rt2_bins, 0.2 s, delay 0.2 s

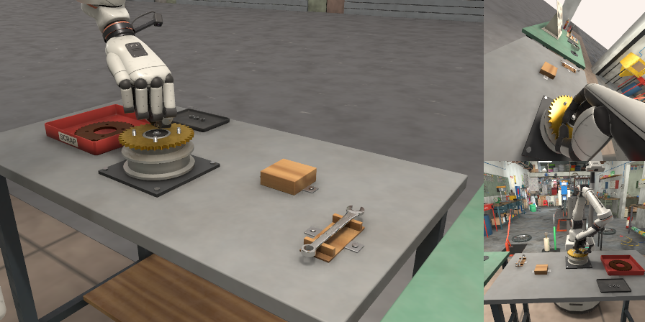R 587 44 81, 2 0 -100, -15 -99 0, 0, tips 24 52 154, 26 80 157, 9 63 94, -14 60 83, -30 58 76. Base. Camera 18 -751 409, 66 64 -39, 69 -73 -1

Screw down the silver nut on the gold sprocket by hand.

0 128 129 128 128 129 44 255 128 128 128 128 128 128 128 128 128 128 128 128 128 128 128 128 128 128
